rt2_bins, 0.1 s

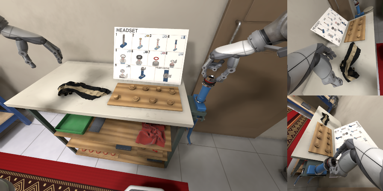R 544 -238 151, 10 1 -100, 44 90 5, 20, tips 14 25 134, 16 76 135, 7 47 80, -11 43 71. L 554 481 177, 0 0 -100, -64 77 0, 81, tips 11 -2 134, 25 -100 136, 7 -100 135, -11 -100 131. Base. Head 5 42. Camera 137 8 392, 74 7 -67, 9 -100 0

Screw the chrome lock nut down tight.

0 128 128 128 127 128 96 213 128 128 128 128 129 128 128 128 128 128 128 128 128 128 128 128 128 128 55 128 128 128 128 128 128 128 128 128 128 128 128 128 128 128 128 128
